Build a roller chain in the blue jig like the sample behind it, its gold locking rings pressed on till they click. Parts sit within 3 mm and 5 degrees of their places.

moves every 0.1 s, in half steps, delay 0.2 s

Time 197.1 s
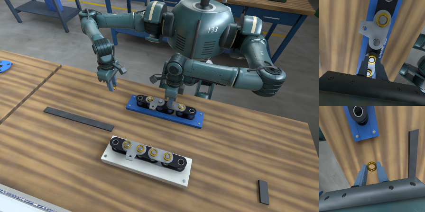C552 R450647389501600499472500404027e416598456 L519649371501600500526500597020e591591349

R581484478 L581430500500500500522
R596492473 L610446499e609470501
R597498472e520494406 L624470499500500500523e625482509
R597500472 L628480501
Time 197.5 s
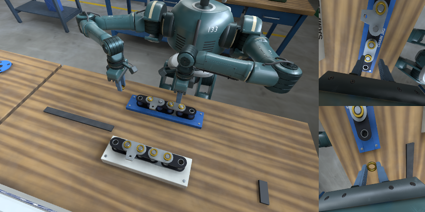C552 R466643384501600500472500404027e417598441 L534638370500600500525500597047e606584349

R598500473 L629480502501500498520
R596504473 L623484501
R593504474 L612486500501500498509
R587506475 L583488501
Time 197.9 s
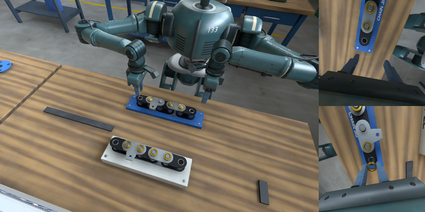C552 R487643378501600500472500404027e425597420 L561633371500600500525500597076e634584355

R579510477500500500500 L549492501
R560518481e542500446 L523496501
R541522488 L507500500
R520516494
